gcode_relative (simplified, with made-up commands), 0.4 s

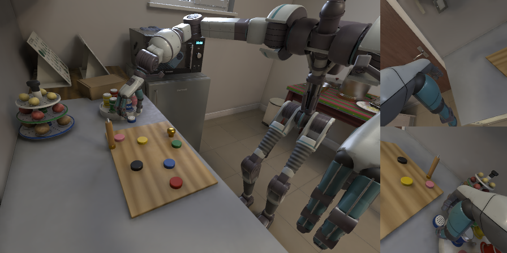R 728 -460 869, 0 0 -100, 98 18 0, 53, tips 21 21 153, 30 95 154, 6 94 154. L 721 318 1079, 0 0 -100, -100 0 0, 119, tips 22 14 152, 30 -130 154, 6 -130 154. Base. Camera 1030 312 1311, -56 -63 -53, -78 61 10

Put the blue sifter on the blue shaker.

T1 G91 G1 X1.0 Y0.2 Z-7.9 A0.0 B0.0 C0.0 S49.4
T1 M100 (thumb) 0.3 3.7 -0.9
T1 M100 (middle) 0.2 -1.7 -0.8
